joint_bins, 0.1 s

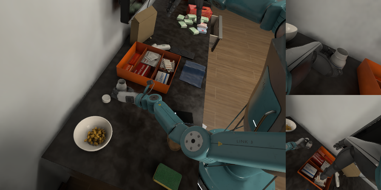R joints 102 46 -44 131 -112 115 -113, 530 -202 410, 0 0 -100, 100 0 0, 96, tips 15 -12 123, 21 106 124, 4 106 125. L joints 64 -2 -74 47 -42 -36 170, 725 -62 43, 53 -71 -47, -80 -60 0, 46, tips 16 -13 124, 21 -73 125, 4 -74 125. Torso joints 50. Camera 524 443 679, 10 -62 -77, -95 -30 12

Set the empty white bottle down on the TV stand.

128 128 128 128 128 128 128 255 128 128 128 128 128 128 128 128 128 128 128 128 128 128 128 128 118 128 132 128 128 126 128 128 126 128 128
